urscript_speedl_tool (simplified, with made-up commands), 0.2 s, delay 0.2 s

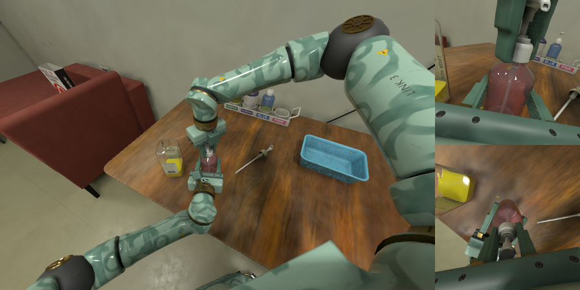R -31 417 346, 1 100 -1, 81 0 58, 30. L -30 484 355, 8 13 99, 100 3 -8, 61. Base. Head -20 48. Camera 556, 0 74 67, 100 0 0

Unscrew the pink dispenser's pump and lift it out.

right: speedl(in_tool([0.000, 0.000, -0.124, 0.00, 0.00, 0.00]), a=5)
right: rq_move(200)
left: speedl(in_tool([0.000, 0.000, 0.000, 0.00, 0.00, 0.00]), a=5)
left: rq_move(20)
set_base([0.000, 0.000, 0.00])
set_head([0.00, 0.00])
